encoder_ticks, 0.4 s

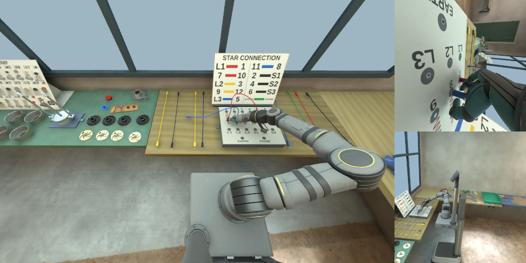R joints 86 63 68 111 -2 34 -147, 496 -73 54, 69 8 -72, -12 99 0, 11, tips 13 23 91, 14 57 92, 5 37 57. Torso joints 525. Base. Head 0 57. Camera 9 158 664, 54 0 -84, 0 -100 0
3021,2765,2824,3312,2027,2432,373,11,13,23,91,14,57,92,5,37,57,525,0,0,2048,2047,2700

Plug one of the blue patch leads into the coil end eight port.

3020,2765,2824,3310,2028,2433,373,10,14,23,91,14,54,92,5,36,64,525,0,0,2048,2046,2699
